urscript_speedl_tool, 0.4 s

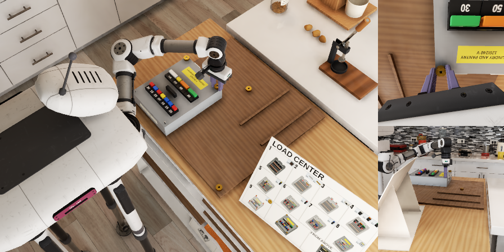R 28 1382 1074, 1 100 0, -78 0 62, 23. Base. Camera 1476, -5 84 54, 100 6 0

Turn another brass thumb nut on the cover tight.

speedl(in_tool([-0.001, -0.001, -0.002, 0.00, -0.02, 1.38]), a=5)
rq_move(166)
set_base([0.000, 0.000, 0.000])
